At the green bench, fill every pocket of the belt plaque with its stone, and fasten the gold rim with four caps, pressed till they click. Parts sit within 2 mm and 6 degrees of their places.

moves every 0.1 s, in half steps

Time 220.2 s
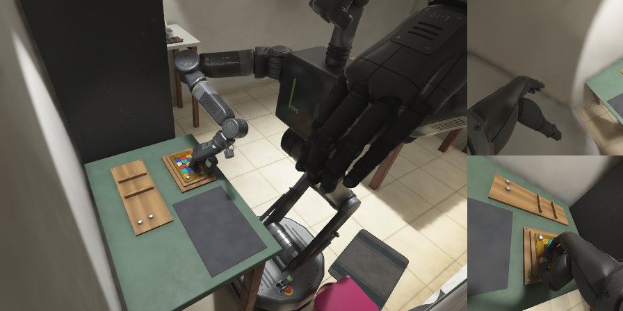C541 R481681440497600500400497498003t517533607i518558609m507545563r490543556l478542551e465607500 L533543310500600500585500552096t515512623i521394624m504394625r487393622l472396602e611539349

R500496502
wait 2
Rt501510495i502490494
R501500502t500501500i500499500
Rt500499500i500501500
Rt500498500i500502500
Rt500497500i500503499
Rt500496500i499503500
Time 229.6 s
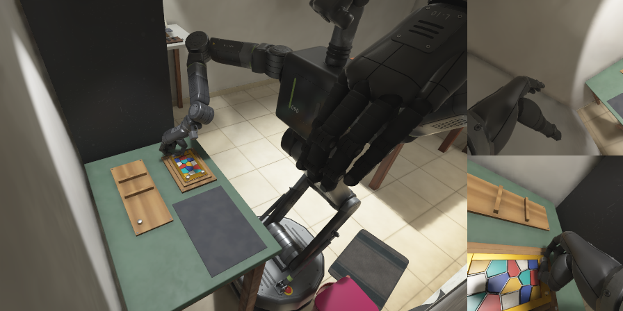C541 R451682462496600500400496498003t518534606i518559608m506545563r490542557l478541552e471601534 L533543311500600500585500552096t515512623i521394624m504394625r487393622l472396602e612539349

R500522500r500501499l501500500
R500526502t502518490m500500499
R500528502
hold
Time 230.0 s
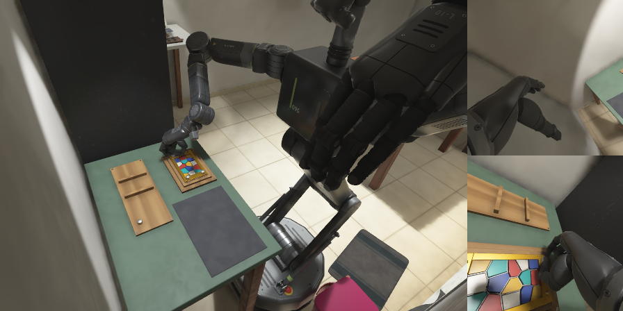C541 R451682461496600499400496498003t517534605i518560607m506545563r490543556l478541551e471602534 L534543311500600500585500552096t515512623i521394624m504394625r487393622l472396602e612539349

R500520502
R500512502
R500506502
R500500502
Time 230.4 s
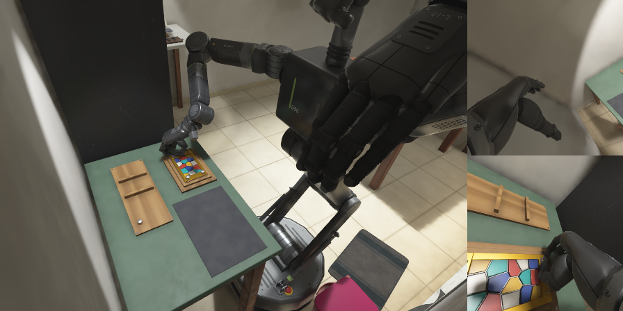C541 R451682462497600500400497498003t517534605i518559608m506545562r490543556l478541551e471601534 L533543310500600500585500552096t515512623i521394624m504394625r487393622l472396602e611539349

R500498502
R500496500
R500494500
hold
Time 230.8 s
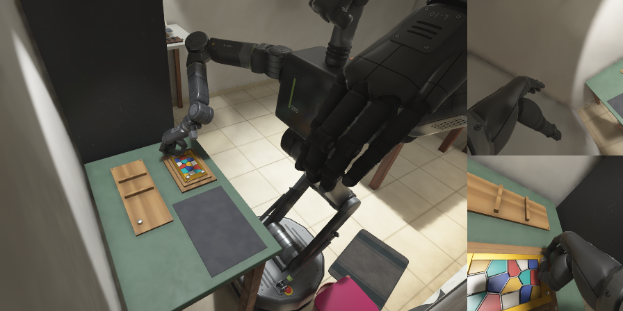C541 R451682462497600500400497498003t518534606i518559609m506545562r490543556l478541551e471601534 L532543310500600500585500552096t515512623i521394624m504394625r487393622l472396602e612539349

R500494500
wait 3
R500498502t502515492i503486491
R500500502t501505498i501495498
R501502502t500499500i500501500
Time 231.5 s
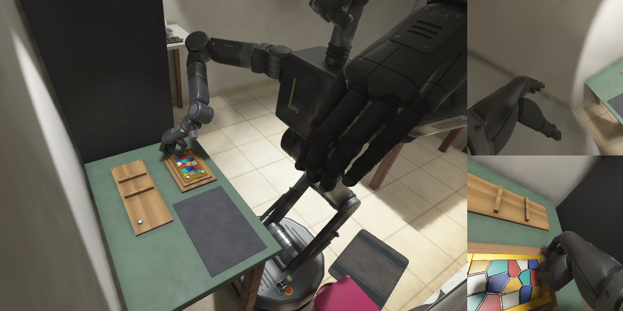C541 R451682462497600500400497498003t518534606i518559609m506545562r490543556l478541551e471601534 L532543310500600500585500552096t515512623i521394624m504394625r487393622l472396602e612539349

R502500500t500498500
Rt500497500i500503500
Rt500497500i500503500
Rt500497500i499504500
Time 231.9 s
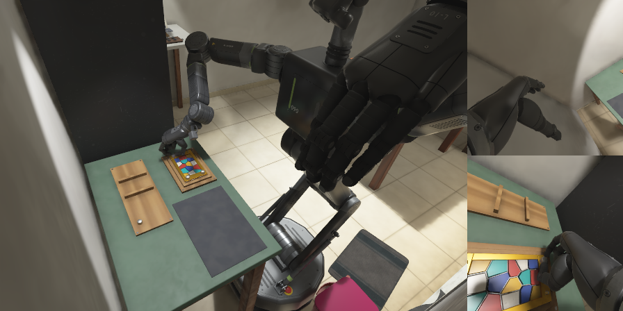C541 R451682462497600500400497498006t518531606i518560609m506545562r490543556l478541551e471601534 L532543311500600500585500552096t515512623i521394624m504394625r487393622l472396602e612539349

Rt500499500i499504499m500499505r500500503l500499503
Rm500499506r500498506
Ri500501499m500500506r500496505l501497504
R500494500m500500506r500498505l501499505
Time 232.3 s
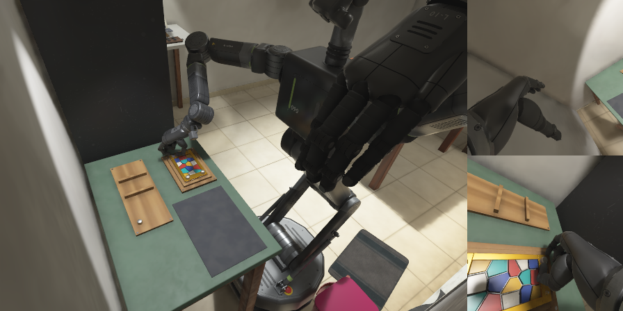C541 R451682462497600500400497498009t518530606i518565608m506544568r490541561l478540554e471601534 L532543310500600500585500552096t515512623i521394624m504394625r487393622l472396602e612539349

R500488498m500500505r500500503
R498480489m500499505r500501503
R495478476m500500502r500500502l500500502
R490478446m500500502
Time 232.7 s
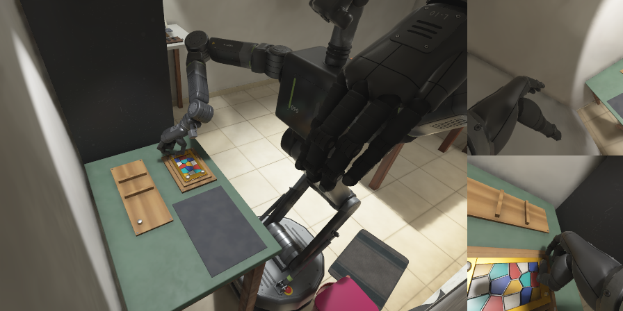C541 R450679460497600500400497498009t518530606i518565608m506544573r490541564l479539558e470600533 L532543311500600500585500552096t515512623i521394624m504394625r487393622l472396602e612539349

R486484421r500499501
R481490399e471492397
R480496393e477496390
R479498388e484506392
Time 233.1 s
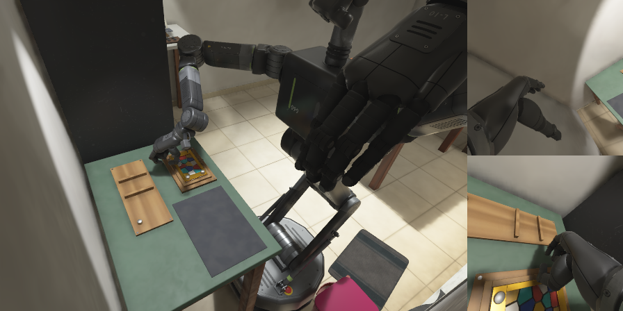C541 R446677440497600500400497498009t518530606i518565608m506544574r490540566l479539559e465599514 L532543310500600500585500552096t515512623i521394624m504394625r487393622l472396602e612539349

R481500391e492510393
R480498393e499512399
R480496393e506512397
R480498393
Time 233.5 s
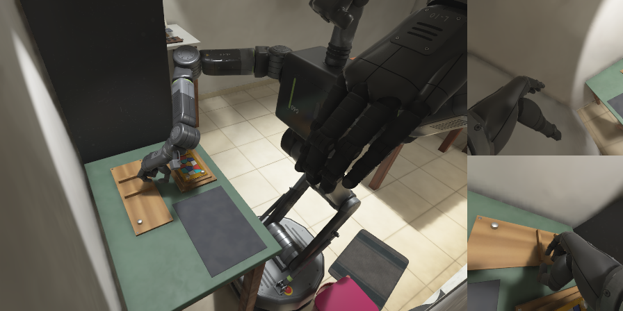C541 R442677417497600501400497498009t518530606i518565608m506544574r490540566l479539559e465601492 L532543310500600500585500552096t515512623i521394624m504394625r487393622l472396602e612539349

R480498393
R482502393
R483508399
R484516418
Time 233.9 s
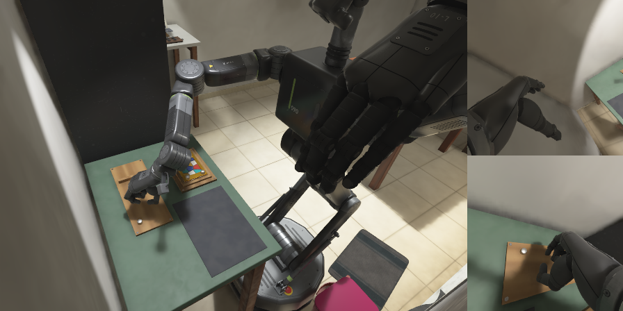C541 R438678395497600501400497498009t518530606i518565608m506544574r490540566l479539559e470605471 L532544310500600500585500552096t515512623i521394624m504394625r487393622l472396602e612539349

R488518440
R493518470
R496512491
R498506501
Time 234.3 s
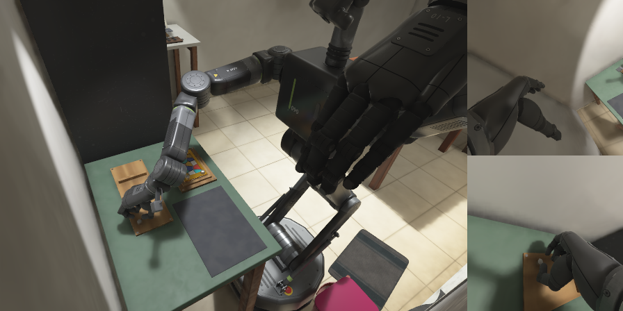C541 R437682386497600500400497498009t518530606i518565608m506544574r490540566l479539559e475609461 L532544310500600500585500552096t515512623i521394624m504394625r487393622l472396602e612539349

R500500502
hold
hold
R502506500
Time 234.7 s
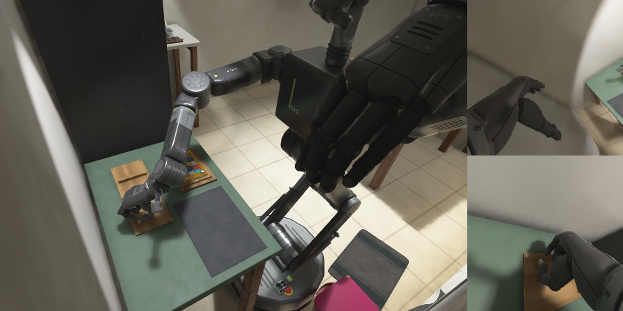C541 R436682386497600500400497498009t518530606i518565608m506544574r490540566l479539559e475609461 L532543310500600500585500552096t515512623i521394624m504394625r487393622l472396602e612539349

R502514500
R501518502
R500514502
R499508504
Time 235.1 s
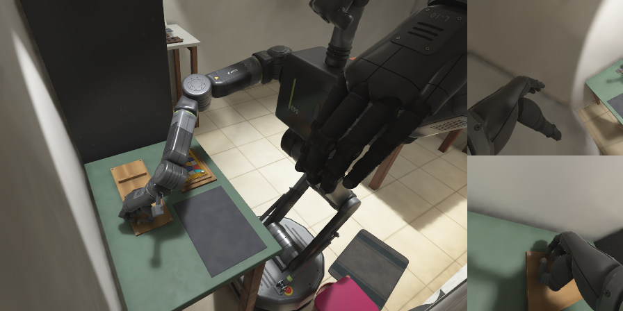C541 R437685385497600500400497498009t518530606i518565608m506544574r490540566l479539559e476611460 L532544310500600500585500552096t515512623i521394624m504394625r487393622l472396602e612539349

R499504504
hold
R501498502
hold
Rt500505500i501495500
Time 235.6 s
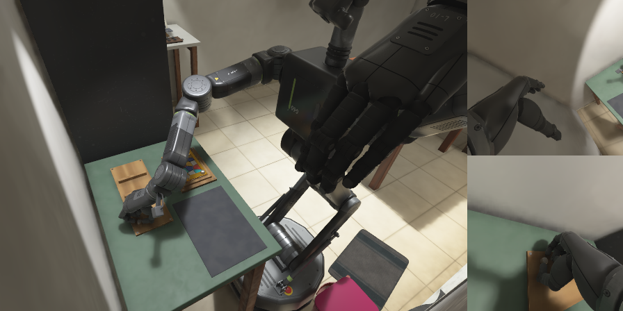C541 R436686385497600500400497498009t518530606i518565608m506544574r490540566l479539559e476612460 L532543310500600500585500552096t515512623i521394624m504394625r487393622l472396602e612539349

hold
hold
Ri500495500
Rt500497500i500499500
